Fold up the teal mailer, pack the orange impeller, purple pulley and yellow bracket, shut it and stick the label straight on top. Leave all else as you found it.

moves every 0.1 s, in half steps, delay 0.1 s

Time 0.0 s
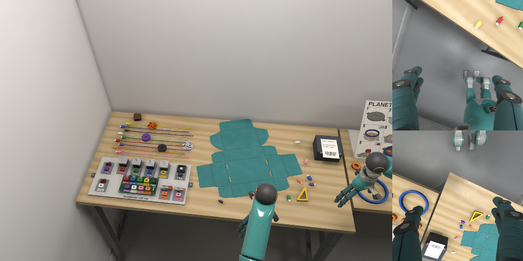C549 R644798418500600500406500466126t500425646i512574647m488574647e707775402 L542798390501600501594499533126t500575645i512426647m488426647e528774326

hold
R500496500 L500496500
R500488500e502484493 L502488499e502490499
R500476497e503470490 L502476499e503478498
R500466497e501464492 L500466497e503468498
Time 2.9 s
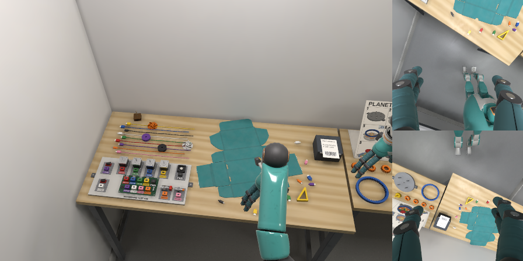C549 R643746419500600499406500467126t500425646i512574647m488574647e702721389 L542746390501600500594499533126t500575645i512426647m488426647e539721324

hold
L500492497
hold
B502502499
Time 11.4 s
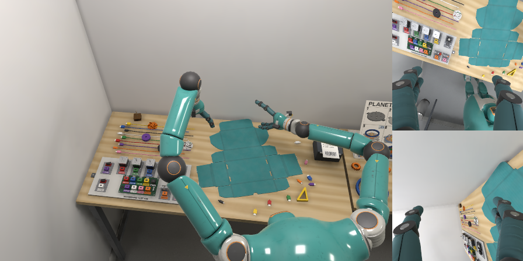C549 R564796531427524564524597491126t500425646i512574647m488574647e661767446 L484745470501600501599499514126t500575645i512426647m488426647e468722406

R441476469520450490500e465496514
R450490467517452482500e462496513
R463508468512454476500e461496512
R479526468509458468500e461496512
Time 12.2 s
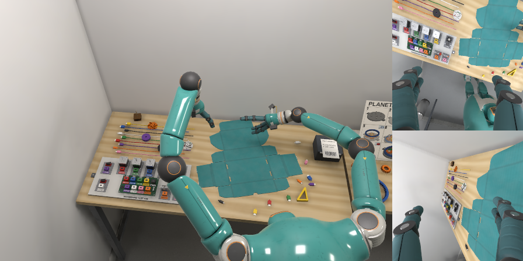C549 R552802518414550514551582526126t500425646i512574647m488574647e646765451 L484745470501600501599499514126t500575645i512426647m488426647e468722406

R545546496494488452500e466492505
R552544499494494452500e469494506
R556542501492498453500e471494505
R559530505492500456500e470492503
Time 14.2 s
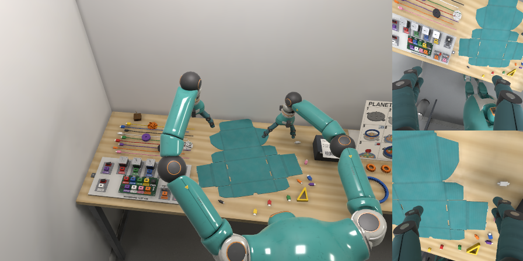C549 R588819518486599498598514512126t500425646i512573647m488573647e630762453 L484746471501600501599499514126t500575646i512427647m488427647e468722406

R500508500t500511500i500489500m500489500 L523548548500502497500t500489500i500511500m500511500
R499510498t500508499i500490499m500490499 L526556548500502497500t500492500i500511500m500511500
R500510500t500506500i500489500m500489500 L526558548t500494500i500511500m500511500
R500510500t500505500i500489500m500489500 L525558546502500496500t500495500i500511500m500511500
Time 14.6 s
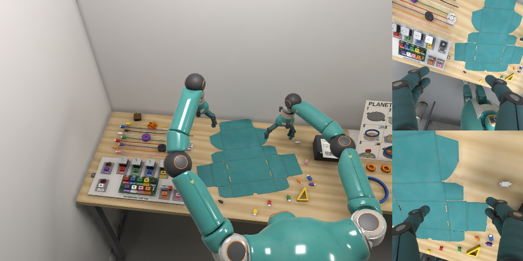C549 R588821518486599498598514512103t500439646i512559647m488559647e630763453 L489756481503600501599497513103t500561646i512441647m488441647e473725412

R500510500t500506500i500488500m500488500 L525560543t500494500i500511500m500511500
R500512500t500507500i500489496m500489496 L526562541502500496500t500493500i500511496m500511496
R498512501t500508499i500489491m500489491 L527564539t500492499i500511491m500511491
R500514500t500508500i500487485m500487485 L525564536500502497500t500492500i500512486m500512486
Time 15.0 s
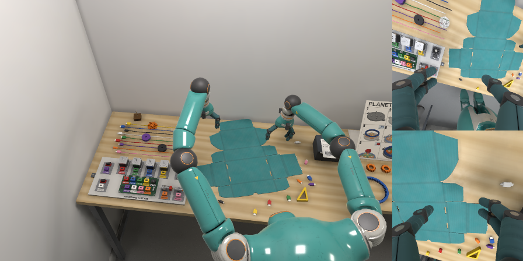C549 R588824518486599498598514512079t500447646i512543645m488543645e630764453 L496771491505600501599495513079t500553646i512457645m488457645e479734421

R500514500t500509497i500490487m500490487 L525564533501502494500t500491496i500510487m500510487
R500514500t500509493i500496493m500496493 L527566532t500491493i500504493m500504493
R500514500t500509490i500498497m500498497 L526568531500500497500t500491490i500503496m500503496
R500514500t500511487 L526570528500500497500t500490487i500501499m500501499
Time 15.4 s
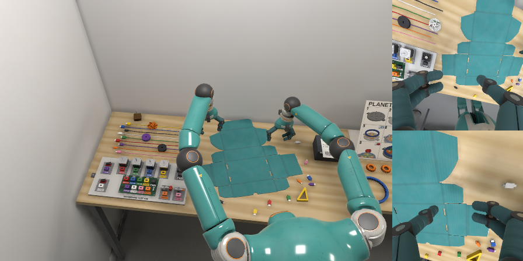C549 R588826518486599498598514512058t500457643i512532631m488532631e630766453 L501784498508600502599492512058t500543643i512468632m488468632e482740425

R500512500t500510495i500498499m500498499 L527570525502500496500t500491495i500502499m500502499
R500512500t500509501i500492498m500492498 L525570523502500496500t500491501i500508498m500508498
R500512500t500497502i500500499m500500499 L526570521499498496500t500502502i500500499m500500499
R500512500t500500496i500501500m500501500 L526572518499500496500t500500496i500499500m500499500
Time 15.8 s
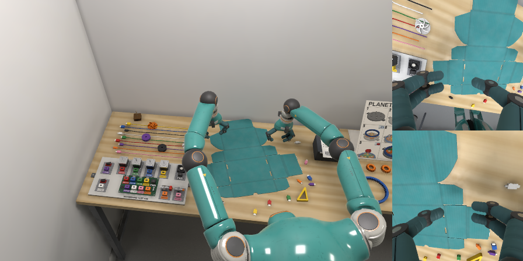C549 R588830518486599498598514512041t500470635i512528630m488528630e630768453 L507801505511599502599489512041t500531635i512472630m488472630e488751431

R500510500t500497496i500504501m500504501 L525572516500500497500t500503496
R500508500t500501496 L521574512500500497500t500500496
R500508500t500500498 L517574510500500497500t500500498
R500508500 L512574506
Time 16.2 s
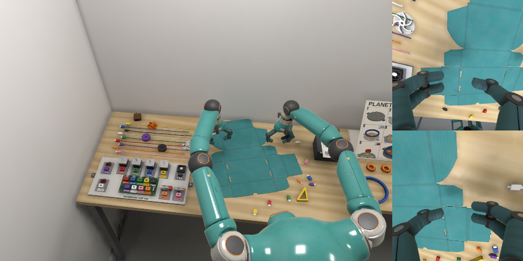C549 R588832518486599498598514512046t500468631i512531630m488531630e630769453 L512818508513599501598487512046t500533631i512470630m488470630e492760434

R500508500 L507570502
R500508500 L503560500
R500506500 L498546501
L498524501
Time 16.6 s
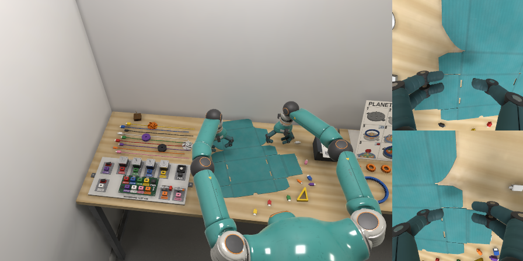C549 R588834518486599498598514512046t500468630i512531631m488531631e630769453 L513832508513599501598487512046t500532630i512470630m488470630e493767434

L500508500
hold
hold
R493528498 L488528497
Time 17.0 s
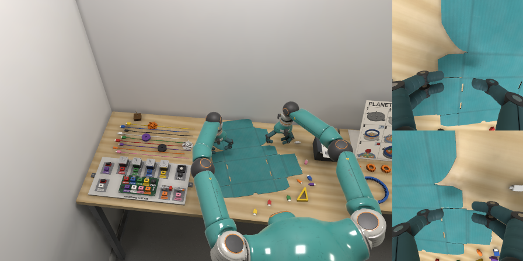C549 R588834518486599498598514512046t500468630i512531631m488531631e630769453 L513834508513599502598487512046t500532630i512470630m488470630e493768434

R487554492 L474556495
R486560491 L471564495
R486546495 L476550495502500499500
R495532496 L488534497
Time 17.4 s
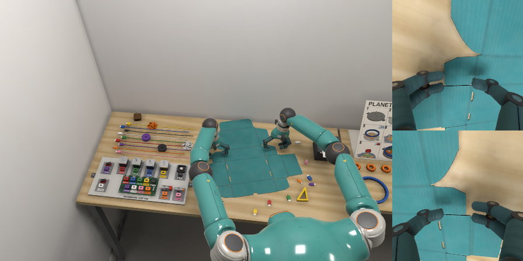C549 R586845517486599498598514512046t500468630i512531631m488531631e628775453 L508846507513599502598486512046t500532630i512470630m488470630e490774434

R499518498 L496520498
R501512502 L500512500
R500514500 L501512502
R494508499 L506512501i500499501
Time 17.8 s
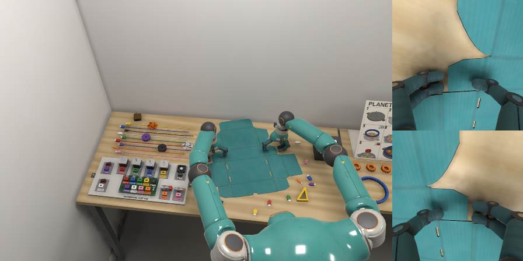C549 R585848516486599498598514512046t500468630i512531631m488531631e627778452 L507848507513599502598487512045t500532630i512470629m488470630e490776433

R490502500 L511510502m500498501
R487502500 L516510501i500498502
R488502501 L516510501m500499502
R491502502 L516510501
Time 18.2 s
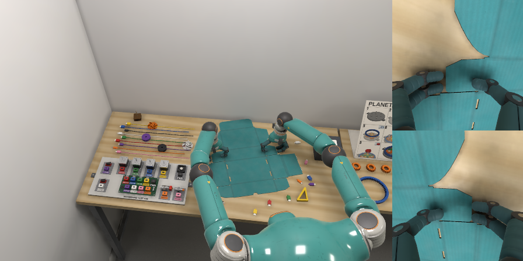C549 R583849516487599498598514512046t500468630i512531630m488531631e625778452 L509848507513599502598487512047t500532630i512469629m488468629e491776434

R493502500 L513510500
Li500500502m500500502
R496502501 L510512500m500501502
Ri500499501m500499500 Li500501503
Lm500501503
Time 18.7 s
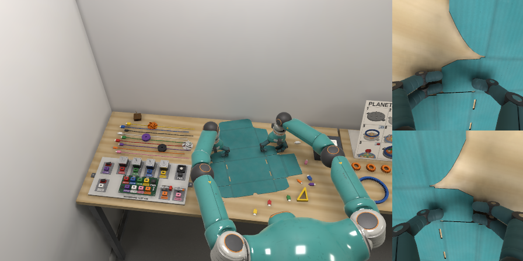C549 R583849516487599498598513512047t500468630i512532630m488532631e624778452 L509848508512599502598488512048t500532630i512468630m488468630e492776434

R498500501 L507510500
R507494502i500498501m500498500 L495502496m500502502
R515488504 L484494495i500502502
R515492504i500499500m500499500 L482498496
R504502499 L492504499
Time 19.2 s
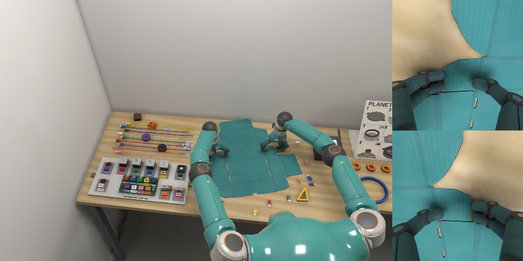C549 R585847517486599498598514512045t500468630i512530631m488530631e627777453 L507848507513599502598487512046t500532630i512470632m488470632e489775433

R500512500i500501499m500501500 L499512498i500500499m500500499
R500514500 L502514499i500499499
R494510499 L507514500i500498499m500499499
R490506500 L512512499i500497500
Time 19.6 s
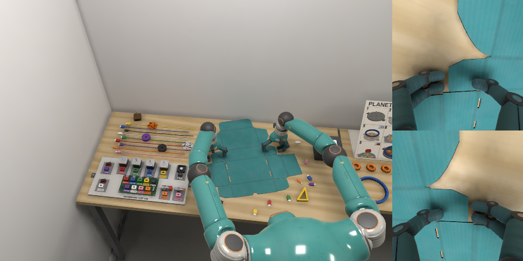C549 R585849516486599498598514512046t500468630i512531630m488531630e627778452 L507848507513599502598487512044t500532630i512471631m488470631e489776433

R486506498i500500501 L516512501m500499500
R486506498 L516512501m500499501
R489506498 L516510501
R490506500 L513510500i500500502
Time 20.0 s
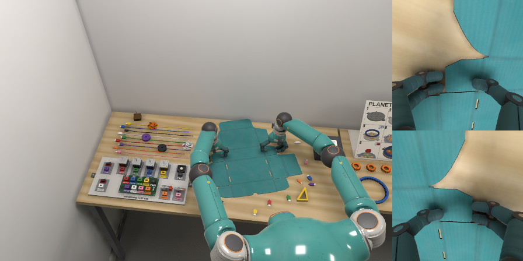C549 R583849516487599498598513512046t500468630i512531630m488531630e624778452 L508848507513599502598487512047t500532629i512468629m488469629e491776434

Rm500499501 L510510500
Rm500499501 Lm500500502
Ri500499502 Li500501502m500501502
hold
R494506499m500498501 L507510500
R494500499 L507502500498500497500i500502502m500502502
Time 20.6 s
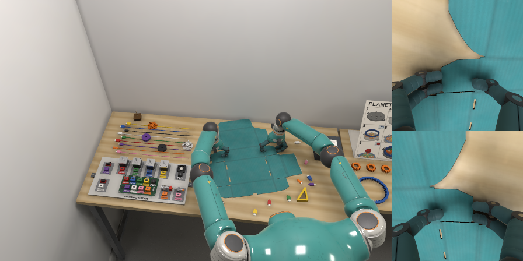C549 R582849516487599498598513512047t500468630i512532630m488532631e624778452 L509848507512599502598488512048t500532630i512467630m488468630e491776434

R494496499 L507494500
R494492499i500498501 L507490500
R494486499m500497500 L506488498i500503501m500503500
R493482498m500497499 L507484500i500504500m500504500
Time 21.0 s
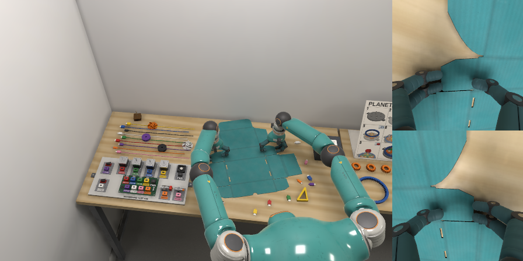C549 R582848516487599498598513512047t500468630i512532632m488532632e625777453 L509847507513599502598487512048t500532630i512467632m488467632e490775434

R492478499i500497499 L510480500m500504499
R486476498m500496499 L514476499i500504499
R482472496i500496498m500496498 L518474501i500505498m500505498
R476472495m500495498 L521474502
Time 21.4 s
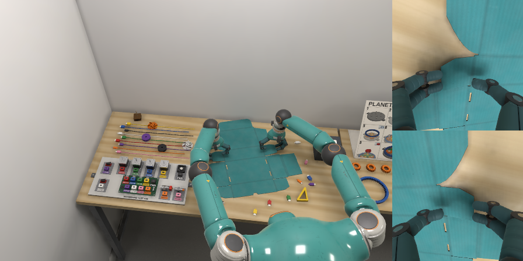C549 R581843516487599498598513512048t500468630i512533632m488533632e625774453 L510842507513599502598487513048t500532630i512467633m488467633e490772434

R476476495i500495498 L524478502i500505497m500505497
R480488497i500495498m500495498 L520488500i500505498
Li500505498m500505498
L510504500
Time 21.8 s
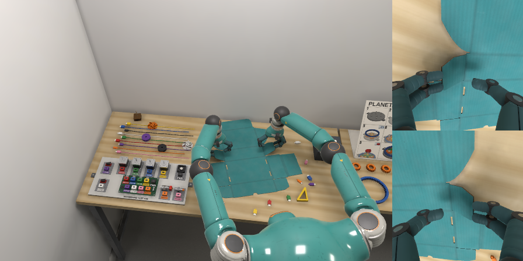C549 R578838516487599498598513512046t500468630i512531630m488531630e623772453 L513838508513599502598487513046t500532629i512469630m488469630e491770434

hold
Rm500496500
Lm500503500
R488500497501498504500 L513500500500500497500
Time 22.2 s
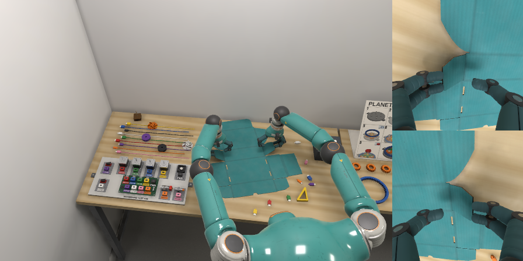C549 R578838516487599498598513512046t500468630i512531630m488531630e623772453 L513838508513599502598487513046t500532629i512469630m488470630e491770434

R478492497499498508500 L524492502501500492500
R469486496496500515500m500496501 L531484501502502483500i500503500
R465486494497500525500i500496501 L532486503502502473500
R471492495496498531500i500497501m500497501 L527492502501500469500i500503501m500502501
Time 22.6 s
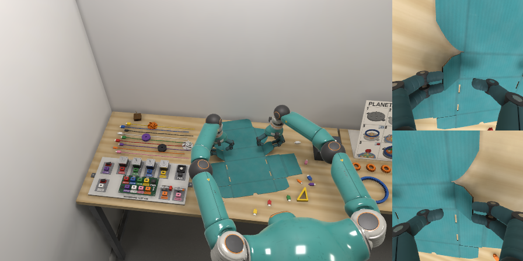C549 R575834515480598498597520512045t500468630i512530629m488530629e625771453 L516834508521598504597479512045t500532629i512470629m488470629e489769434

R476498495494498535500m500499502 L521494502503500465500i500502502
R485504496493500538500i500500502 L516498501502502463500i500500502m500499502
R490504497493500538500i500503503m500503503 L507500500502502463500i500498503m500497503
R496506498493500538500i500505504m500505504 L506502501502500463500i500497503m500496503
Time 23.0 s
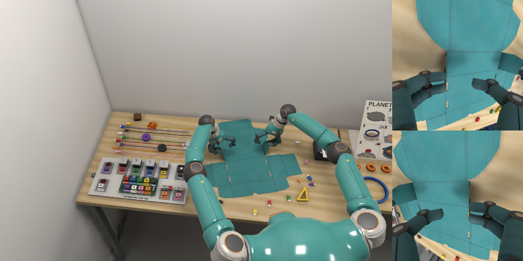C549 R571832515459591495591541512040t500468630i512526628m488525629e631774453 L520831508541591506590459511042t500532629i512474629m488474629e485772432

R496506498493500538500i500506504m500507504 L506504501504500462500i500496503m500495503
R493508498495500536500i500508504m500509504 L507506500504500462500i500494503m500493503
R493512498494500535500i500509504m500510504 L506508501503500465500i500493504m500492503
R490510500493500538500i500505501m500508502 L510512500503500465500i500492504m500491504
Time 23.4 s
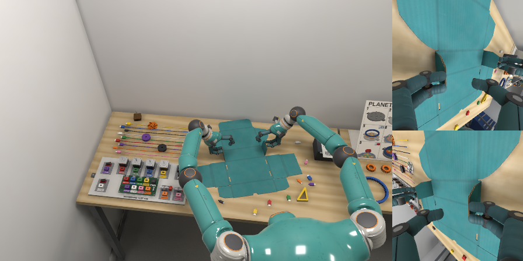C549 R570831514437577493577563510043t500468630i512528631m488528631e638780452 L521830509563577509576436510041t500532630i512474629m488474629e480778430

R484504499495500536500m500501499 L517508502505500464500i500496501m500497501
R478512494496500531500i500499499m500498498 L521514502503500468500m500501499
R472520493497500522500i500499499m500497498 L528520501502500476500
R470522497499500516500i500499499 L531520501502500486500i500500499m500502498
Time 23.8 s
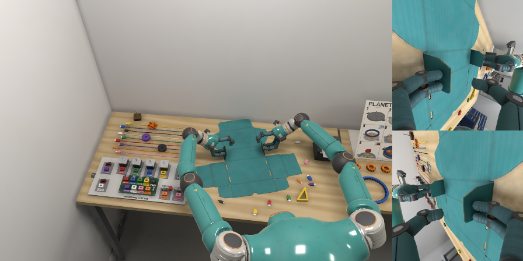C549 R566833514420559490559581507048t500468630i512533631m488533632e638789450 L525832509580559511558419507048t500532629i512467632m488467632e482786429

R468516497499500508500 L532516503500500493500i500501499m500501499
R469514496i500499500 L530516503
R475520497 L525520503i500501500
R482526496 L516524501i500501500
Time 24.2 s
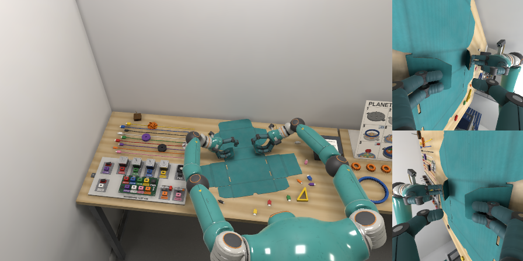C549 R559836513416553489553585507047t500468630i512531630m488532631e630793450 L532836510584553511552415507047t500532630i512468631m488469631e490790431

L510516500i500501500
Li500501500
hold
Ri500502501
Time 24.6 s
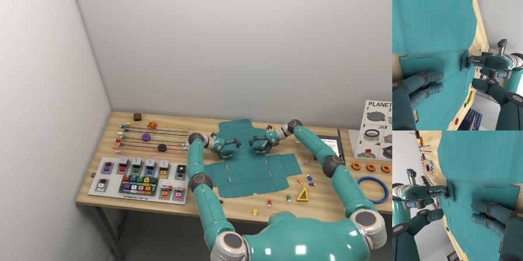C549 R558838513416554490553584507045t500468630i512529630m488530630e629793450 L533838510584553511553415507046t500532629i512470630m488469630e491791431

R499510498m500501501
R502510499 L506506501
R504508499i500503501m500502501 L507506500
R504508499 L510506500m500499501
R510504500i500504501m500503501 L504502499
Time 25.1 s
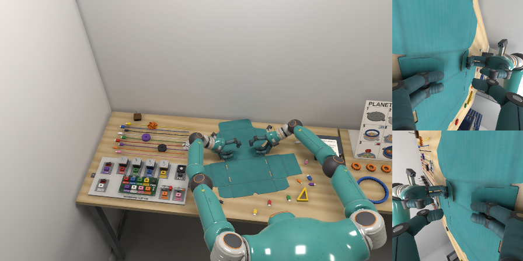C549 R558838513416554490553584507044t500468630i512529630m488529630e629793450 L534838510584554511553416507045t500532629i512470630m488470630e491791431

R518492501i500505502 L498490497i500498501
R525482503m500503501 L485480496
R528478504501498502500 L472476496
R530482503i500502500m500500499 L468482494
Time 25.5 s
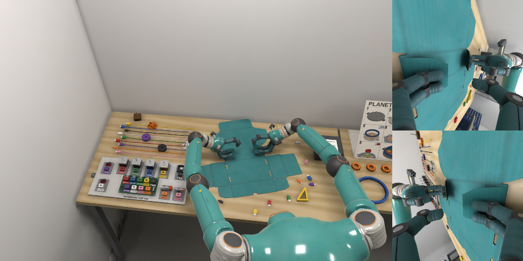C549 R563835514416553489553585507048t500468630i512533632m488532631e634792450 L531834510584553511553415507046t500532629i512469631m488469631e486789430

R534488505i500500499m500499499 L466490495
R536492505i500498499 L465492497
R536494505 L465494497i500500499
R541496504499500496500 L462494493501500504500
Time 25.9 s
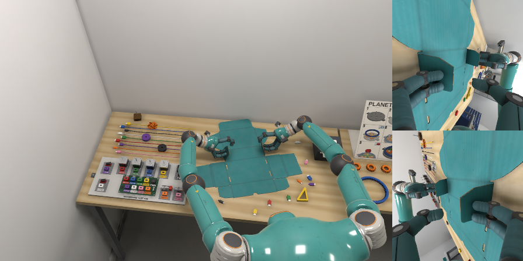C549 R569833515416553489553585508047t500468630i512532631m488531630e637791450 L524832509584553511552415507047t500532629i512469631m488469631e483788429

R553496500501500484500 L453496488500500513500
R561494494503500475500 L444496482497500522500
R560496483503500468500 L445496477496500528500e443464478
R548502471503500465500 L447500473496500531500e443460475
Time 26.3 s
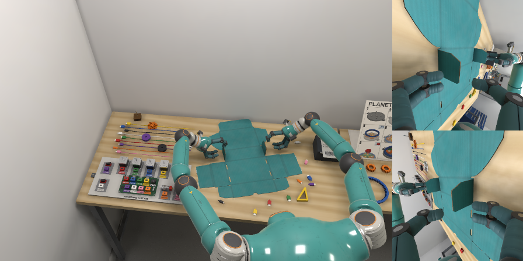C549 R581832514424564490563577509046t500468630i512531631m488531630e646788449 L514831506577563510562422508047t500532630i512469630m488469631e476785427

R531506459505500464500e560458487 L453506468496500531500e447464473
R519510453505500464500 L461508465496500531500
R516510448505500464500 L465510461496500531500
R513512445505500464500 L470512460496500531500
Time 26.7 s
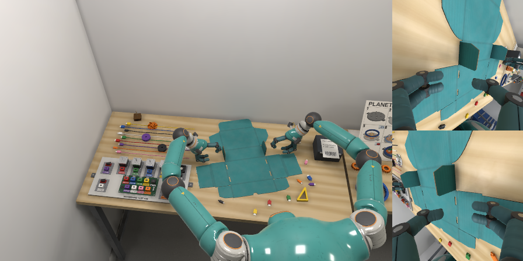C549 R588833503447585493584553511046t500468630i512531631m488531630e661777446 L502833497558581508580441511047t500532630i512469630m488469631e461775419

R513512440505500464500 L471510462496500531500
R509514433503500465500 L469512463496500531500
R507520420503498468500 L469516463496500531500
R503524408503498470500 L473520461494500532500
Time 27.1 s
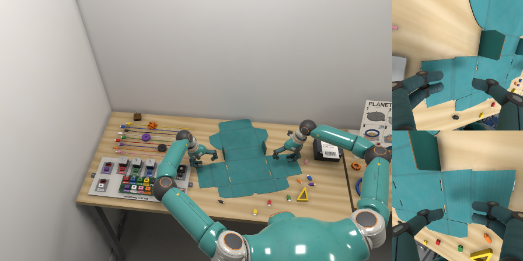C549 R591837488471596496595530513046t500468630i512531631m488531630e665770444 L495836489538592506592462512047t500532630i512469630m488469631e456769414

R502526403503500475500 L477528460495500534500
R500528414503500480500 L484536462497502530500
R498532441500500487500 L490536470497502522500
R497530467 L496530481496500515500
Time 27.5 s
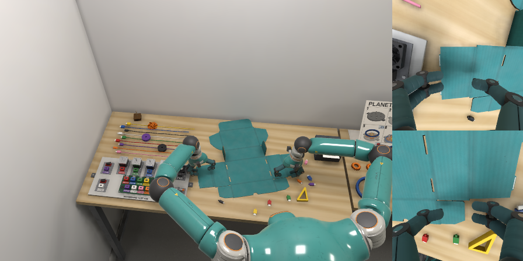C549 R591843471485599499598515513046t500468630i512531631m488531630e667768444 L491843481517599503598483513047t500532630i512469630m488469631e454766413

R500518487499500498500 L498516491
hold
L500500500500500500500
hold
L503502500
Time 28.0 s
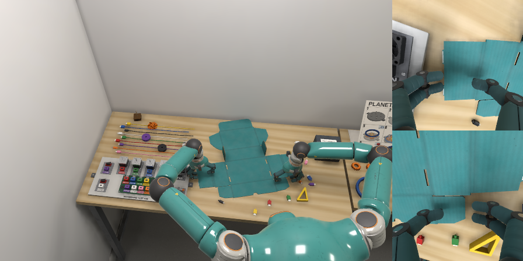C549 R591845469486599498598514513046t500468630i512531631m488531630e667769444 L491845479514599502598486513047t500532630i512469630m488469631e454766413

L512506503
L518512504
L514514502
L508512501
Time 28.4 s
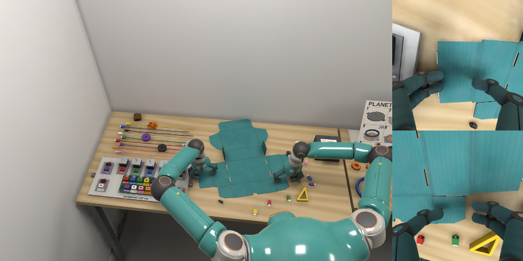C549 R591846469486599498598514513046t500468630i512531631m488531630e667769444 L493847480514599502598486513047t500532630i512469630m488469631e456767414

L503508500
L503504500
hold
L507502500
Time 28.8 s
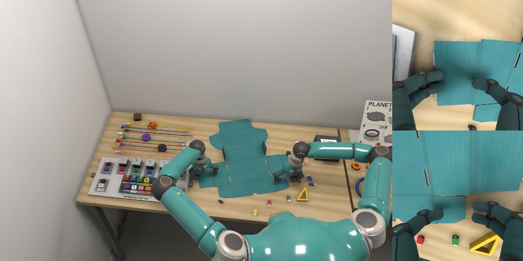C549 R591845469486599498598514513046t500468630i512531631m488531630e666769444 L494848480514599502598486513047t500532630i512469630m488469631e456767415

L509502498
L509502498m500501500
R502500499 L507502500
L507502500
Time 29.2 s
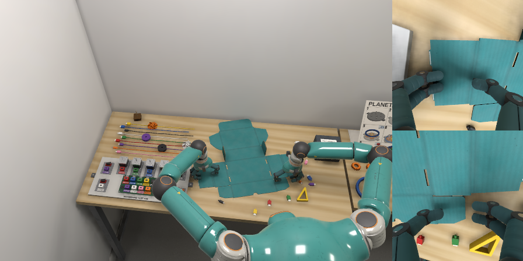C549 R591846469486599498598514513046t500468630i512531631m488531630e667769444 L496848480514599502598486513046t500532630i512469630m488469630e457767415

hold
L503500500i500500501
L500496500
R500502500 L496490501
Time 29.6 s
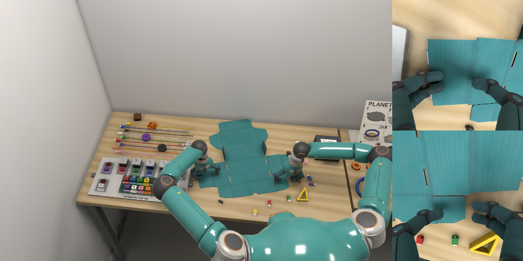C549 R592846469486599498598514513046t500468630i512531631m488531630e667769444 L496848480514599502598486513046t500532630i512469631m488469630e457767415

L487486500
L480488497
R499500498 L482496496
L485500496
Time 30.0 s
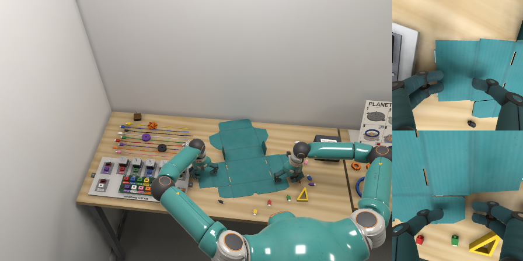C549 R591846469486599498598514513046t500468630i512531631m488531630e667769444 L493845479514599502598486513046t500532630i512469631m488469631e455766414

hold
L497500500
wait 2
L504506502
L508512507
